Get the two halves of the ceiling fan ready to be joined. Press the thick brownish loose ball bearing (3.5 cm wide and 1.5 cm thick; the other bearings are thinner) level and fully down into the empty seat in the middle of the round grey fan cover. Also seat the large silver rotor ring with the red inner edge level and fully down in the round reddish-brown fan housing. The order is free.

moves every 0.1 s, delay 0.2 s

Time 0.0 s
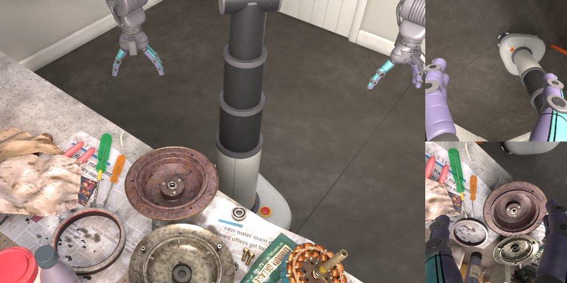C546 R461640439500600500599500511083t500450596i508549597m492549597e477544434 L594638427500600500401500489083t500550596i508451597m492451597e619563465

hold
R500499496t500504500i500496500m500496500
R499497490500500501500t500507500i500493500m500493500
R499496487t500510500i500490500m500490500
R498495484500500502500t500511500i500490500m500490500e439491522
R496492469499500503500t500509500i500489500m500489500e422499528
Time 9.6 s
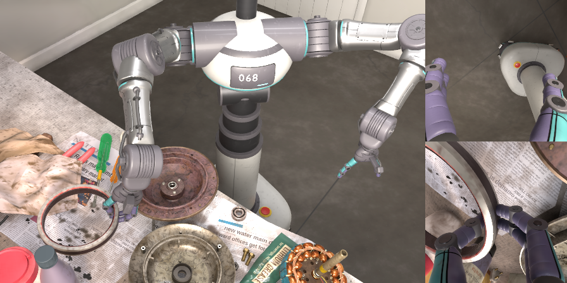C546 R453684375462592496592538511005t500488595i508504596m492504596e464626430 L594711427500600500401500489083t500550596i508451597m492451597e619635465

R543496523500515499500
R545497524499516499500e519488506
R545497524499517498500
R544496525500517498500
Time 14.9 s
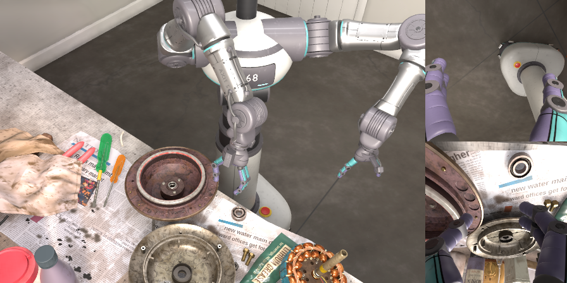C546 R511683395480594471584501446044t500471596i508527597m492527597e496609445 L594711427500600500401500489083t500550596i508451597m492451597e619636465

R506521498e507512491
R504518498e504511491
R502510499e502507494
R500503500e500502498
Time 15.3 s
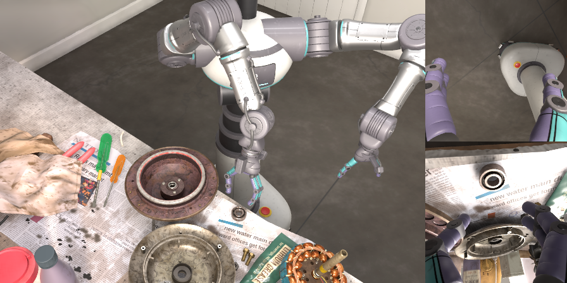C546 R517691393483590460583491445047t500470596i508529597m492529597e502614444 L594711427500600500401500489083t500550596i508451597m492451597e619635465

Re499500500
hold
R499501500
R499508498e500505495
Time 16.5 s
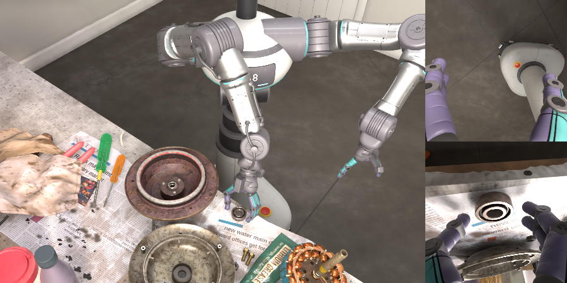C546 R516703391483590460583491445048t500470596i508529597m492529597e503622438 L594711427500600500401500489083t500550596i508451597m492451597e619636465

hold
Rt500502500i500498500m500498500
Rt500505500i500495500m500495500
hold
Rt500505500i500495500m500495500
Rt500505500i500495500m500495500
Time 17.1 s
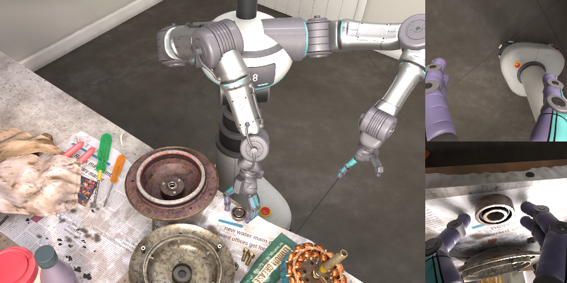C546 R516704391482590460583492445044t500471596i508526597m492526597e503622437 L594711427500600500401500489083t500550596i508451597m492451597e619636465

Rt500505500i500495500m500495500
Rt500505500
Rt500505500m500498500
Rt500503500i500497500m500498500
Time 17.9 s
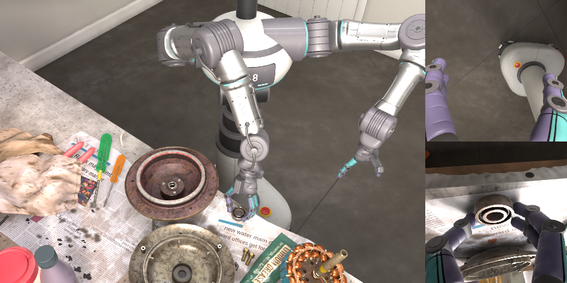C546 R516704391483590460583491445028t500479596i508519597m492517596e503622437 L594711427500600500401500489083t500550596i508451597m492451597e619636465

R500496500t500504500i500494499m500500501
R500491501t500502500i500495499m500503501e493495499
R499482500t500502500i500496499m500504501e486489500
R498474500e484485503
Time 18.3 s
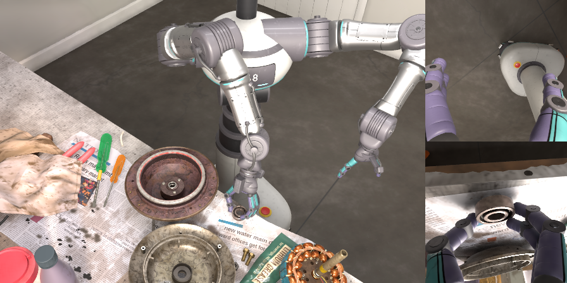C546 R516703391483590460583491445027t500479596i508520597m492514596e503622438 L594711427500600500401500489083t500550596i508451597m492451597e619636465

R499472500t500501499m500501500e486485505
R499475500t500500499i500497499e489488506
R500485500i500496499e494493504
R500495501t500503500i500496499m500499500e498498501
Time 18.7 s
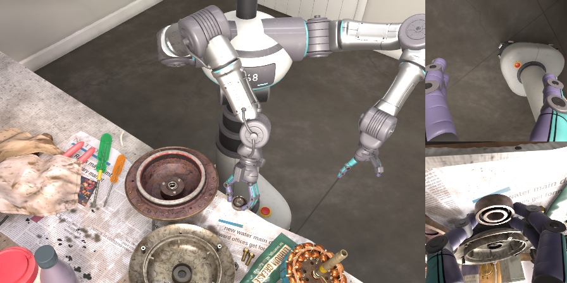C546 R516692391483590460583491445029t500478596i508520597m492517596e497616439 L594711427500600500401500489083t500550596i508451597m492451597e619635465

Rt500506500i500495500m500498500
Rt500507499i500494499m500496499
R499499498500499501500t500506499m500498500
R492499489500496501500t500504499m500498500
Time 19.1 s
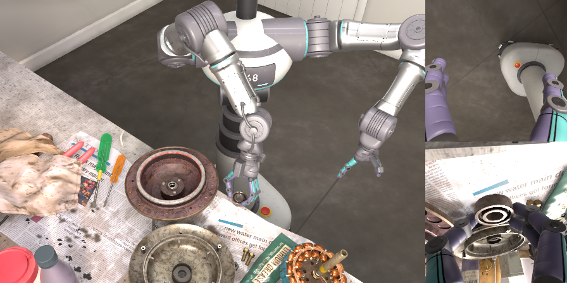C546 R515690391483590460583491445028t500478596i508519597m492516596e495614440 L594711427500600500401500489083t500550596i508451597m492451597e619636465

R484499479500493502500i500494499m500500501
R476500468500489503500
R470501461500486503500
R467501457499485503500t500503500i500495499
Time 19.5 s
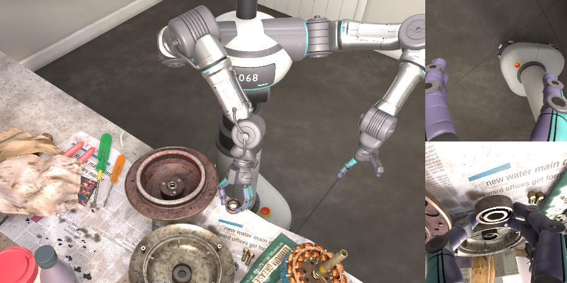C546 R511689384484590459587494452027t500479596i508519597m492515596e492616437 L594711427500600500401500489083t500550596i508451597m492451597e619636465

R465500456499485504500t500502500m500501500
R466499457500486504500t500501500i500496499
R470499461500487504500
R478503471500490503500m500501500
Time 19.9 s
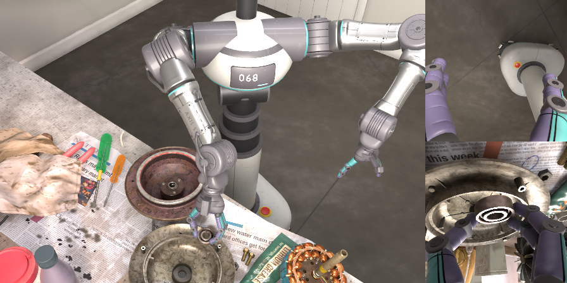C546 R496690365489589455596498472028t500478596i508519597m492515597e479624429 L594711427500600500401500489083t500550596i508451597m492451597e619636465

R486508481499494502500
R492512488499497501500i500497500
R496513493t500501500m500501500
R498508497
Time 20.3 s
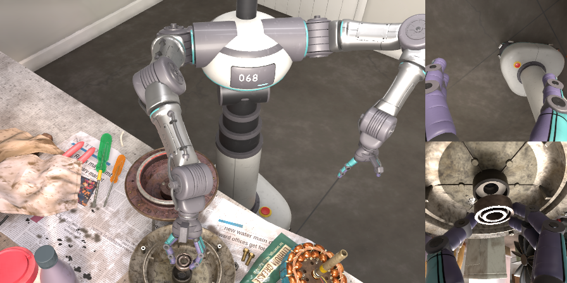C546 R487693353491588454599502485029t500478596i508519597m492516597e474639424 L594711427500600500401500489083t500550596i508451597m492451597e619636465

hold
hold
Ri500498499
hold
R501501500
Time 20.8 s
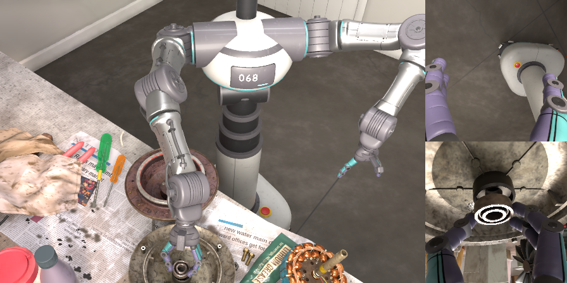C546 R486695353491588454599502485030t500477596i508519597m492517597e474641423 L594711427500600500401500489083t500550596i508451597m492451597e619636465

R502503500
R501504500
R500504501
R499503501
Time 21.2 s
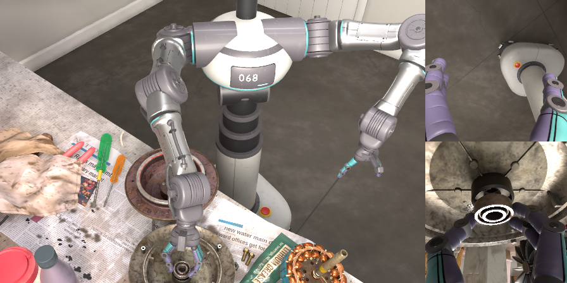C546 R487696352491588454599502485030t500477596i508519597m492517597e475641423 L594711427500600500401500489083t500550596i508451597m492451597e619636465

R499503500
hold
hold
hold
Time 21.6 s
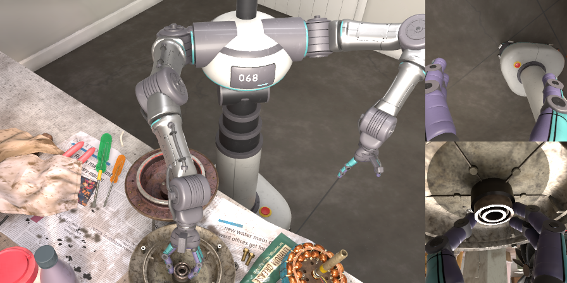C546 R486698352491588454599502485030t500477596i508519597m492517597e475642423 L594711427500600500401500489083t500550596i508451597m492451597e619636465

Rt500501500i500499500
Rt500499500i500501500
Rm500501500
Rt500499500i500502500m500502500
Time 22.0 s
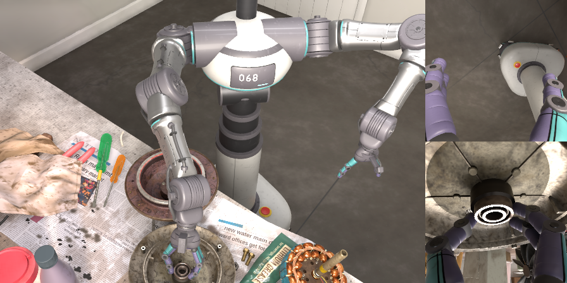C546 R486698352491588454599502485030t500477596i508519597m492517597e475642423 L594711427500600500401500489083t500550596i508451597m492451597e619636465

Rt500498500
Rt500496500i500504500m500504500
Rt500495500i500505500
Rt500497500
Rt500499500m500503500
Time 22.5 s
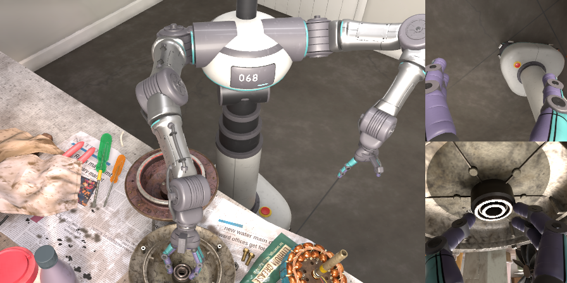C546 R486698353491588454599502485035t500474596i508522597m492520597e475642423 L594711427500600500401500489083t500550596i508451597m492451597e619636465

Rt500502500i500501500m500504500
R501494501m500503500
R501489501
R500492500
R500497500
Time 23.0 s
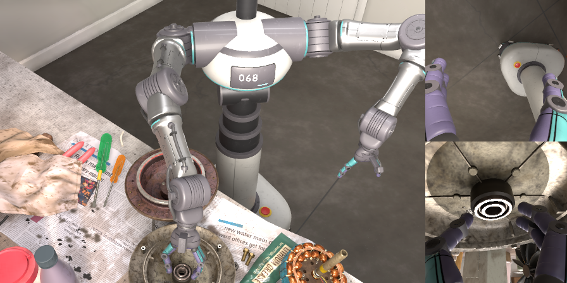C546 R487696353491588454599502485040t500474596i508525597m492524597e475641423 L594711427500600500401500489083t500550596i508451597m492451597e619636465

hold
hold
R500500500500500499500t500502500i500498500m500498500
R499501500t500505500i500495500m500495500
R499501500500500498500t500505500
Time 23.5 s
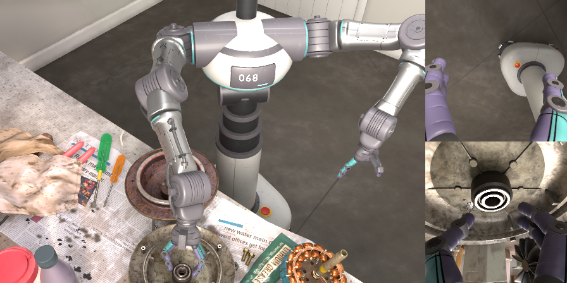C546 R487695353491588454599502485039t500474596i508525597m492524597e475641423 L594711427500600500401500489083t500550596i508451597m492451597e619636465

R500501500t500505500i500495500m500495500
R500501500t500506500i500495500m500495500
R500502500500500499500t500502499i500499500m500499500
R500502500t500513496i500491498m500491498
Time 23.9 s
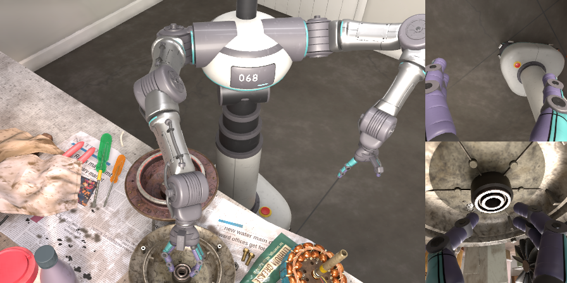C546 R486696353493589454599500485030t500479596i508520597m492520597e474641423 L594711427500600500401500489083t500550596i508451597m492451597e619636465

R500503500t500502500i500499500m500499500
R500503500t500505499i500496499m500496499
R499503500t500496502i500501501m500502501
R499504500
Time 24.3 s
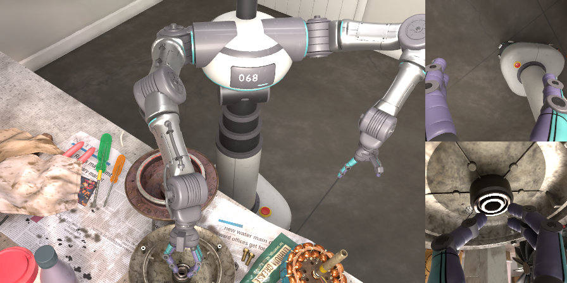C546 R487697352494589454599499485016t500487595i508515596m492514596e474642423 L594711427500600500401500489083t500550596i508451597m492451597e619636465

R500506500t500494502
hold
Rt500493502
R500504500t500492503
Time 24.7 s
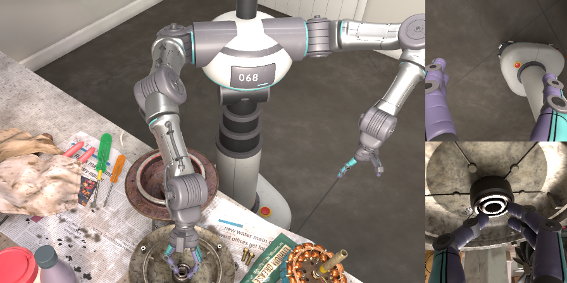C546 R486697352494588453599499485017t500488595i508516597m492516597e474642423 L594711427500600500401500489083t500550596i508451597m492451597e619636465

R500502500
R500499500t500491503
R499496500
R500491500t500493502
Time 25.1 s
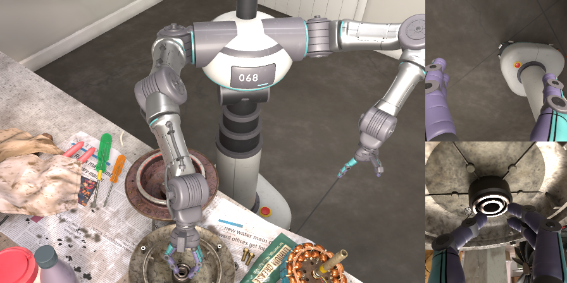C546 R487697352494588454599499485019t500486595i508516597m492516597e474642423 L594711427500600500401500489083t500550596i508451597m492451597e619636465

R501487500t500500499
R501490500t500504499
Rt500505499
hold
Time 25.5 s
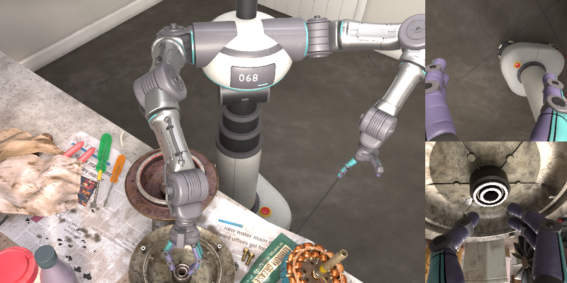C546 R487693352494589454599499485026t500479597i508516597m492516597e474640423 L594711427500600500401500489083t500550596i508451597m492451597e619636465

hold
R500488503t500499500i500502500m500502500
R499475507t500495500i500505500m500505500
R499464516t500492500i500509500m500508500e486469512
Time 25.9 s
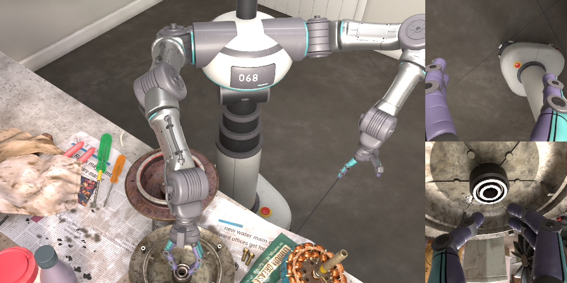C546 R487692352494589454599499485022t500483597i508516597m492516597e474640423 L594711427500600500401500489083t500550596i508451597m492451597e619636465

R498457524t500490500i500511500m500511500
R497457532t500489500i500512500m500512500
R497463536t500488500i500512500m500512500
R498473530t500488500i500511500m500512500
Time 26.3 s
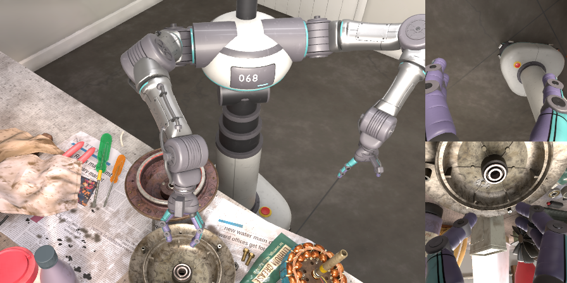C546 R486673363494588454599499485042t500473597i508526597m492526597e467622432 L594711427500600500401500489083t500550596i508451597m492451597e619636465

R498483520m500508500
R499492510
Rt500498499
hold
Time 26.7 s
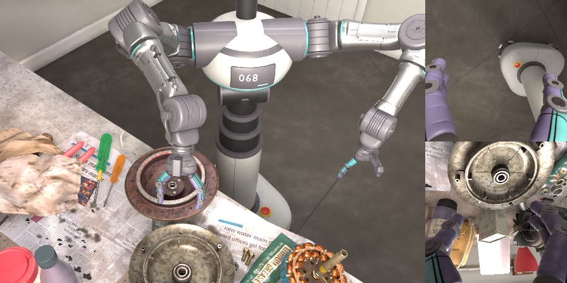C546 R485665372494588454599499485063t500462597i508536597m492537597e463614439 L594711427500600500401500489083t500550596i508451597m492451597e619636465

hold
Ri500501500
hold
hold
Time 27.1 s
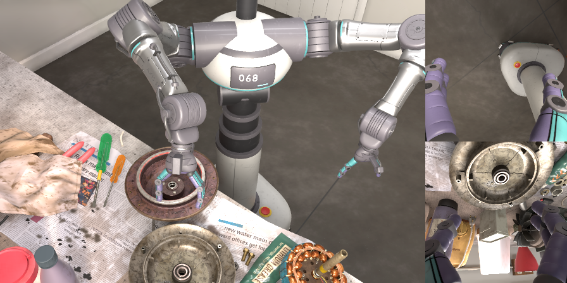C546 R485665372494589454599499485065t500461596i508537597m492537597e463613439 L594711427500600500401500489083t500550596i508451597m492451597e619636465

hold
hold
hold
hold
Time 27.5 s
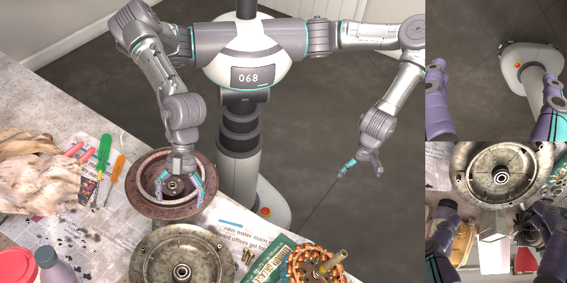C546 R485665372494589454599499485065t500461596i508538597m492538597e463613439 L594711427500600500401500489083t500550596i508451597m492451597e619636465

done
